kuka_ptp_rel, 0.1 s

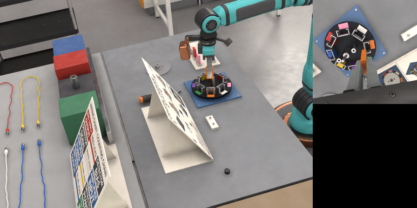R joints -19 -5 98 0 87 25, 569 179 1028, -1 -1 -100, 9 100 -1, 9. Camera 631 1679 2041, 10 -78 -62, -99 -3 -12

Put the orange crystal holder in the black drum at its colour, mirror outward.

PTP_REL {A1 -0.12, A2 0.06, A3 0.88, A4 0.00, A5 -0.94, A6 0.12}
GRIP(0.0)
